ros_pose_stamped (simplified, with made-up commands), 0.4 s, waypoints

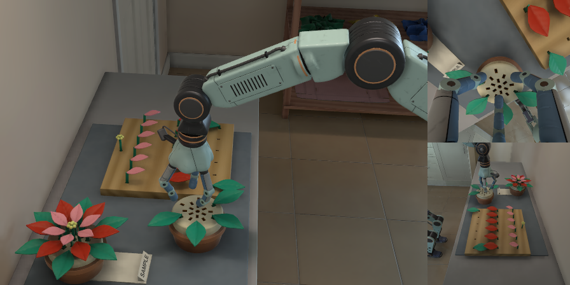R 624 -61 126, 5 -2 -100, -93 -36 -4, 50, tips 0 -33 147, 28 16 146, -29 17 146. Base. Camera 514 914 976, 5 -81 -59, -100 -7 2
pose: {position: {x: 0.6238, y: -0.0609, z: 0.1263}, orientation: {x: -0.825, y: 0.565, z: -0.025, w: 0.008}}
gripper: {position: 0.0499}
thumb: {thumb_x: 0.0000, thumb_y: -0.0330, thumb_z: 0.1465}
index: {index_x: 0.0282, index_y: 0.0161, index_z: 0.1463}
middle: {middle_x: -0.0287, middle_y: 0.0170, middle_z: 0.1464}
base: {forward: 0.0000, left: 0.0000, turn_left: 0.000}

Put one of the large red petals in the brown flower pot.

pose: {position: {x: 0.6595, y: -0.1875, z: 0.0983}, orientation: {x: -0.711, y: 0.699, z: -0.049, w: 0.047}}
gripper: {position: 0.0506}
thumb: {thumb_x: 0.0000, thumb_y: -0.0329, thumb_z: 0.1465}
index: {index_x: 0.0287, index_y: 0.0168, index_z: 0.1463}
middle: {middle_x: -0.0289, middle_y: 0.0170, middle_z: 0.1462}
base: {forward: 0.0001, left: 0.0001, turn_left: 0.000}
